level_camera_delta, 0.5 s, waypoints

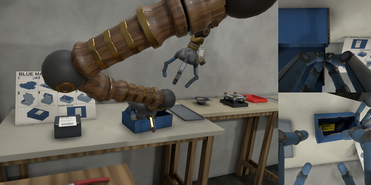R 213 188 1091, -36 93 8, -90 -37 25, 110, tips 0 -65 179, 65 0 179, 0 65 179, -65 0 179. L -8 342 988, -43 46 78, -46 63 -63, 4, tips 0 12 178, 12 0 179, 0 -12 178, -11 1 178. Base. Camera 457, 1 24 97, 100 -5 0

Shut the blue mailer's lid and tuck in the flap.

R412509487484498467501t500500500i500500500m500501500r500500500 L500500501500500500496t501484490i479508486m495519488r521498487 B500500500
